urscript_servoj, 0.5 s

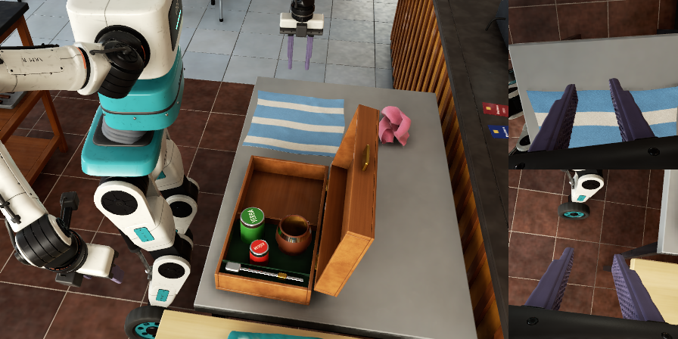R joints 55 141 -97 103 133 -73 -136, 39 -548 145, 7 40 -91, 99 -16 0, 50. L joints 109 48 -127 99 -80 67 130, 473 283 96, 0 0 -100, 100 -7 0, 42. Torso joints 387. Base. Camera 329 -1114 973, 0 72 -69, 100 0 0
servoj([0.9683, 2.4615, -1.6988, 1.7936, 2.3178, -1.2751, -2.3742]) # right
rq_move(154) # right
servoj([1.9037, 0.8383, -2.2130, 1.7203, -1.3972, 1.1615, 2.2748]) # left
rq_move(171) # left
set_torso([0.387])
set_base([0.000, 0.000, 0.0000])

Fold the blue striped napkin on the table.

servoj([0.9650, 2.4572, -1.6942, 1.7952, 2.3166, -1.2739, -2.3679]) # right
servoj([1.9049, 0.8450, -2.2138, 1.7228, -1.3994, 1.1601, 2.2717]) # left
set_base([-0.011, 0.000, -0.1026])
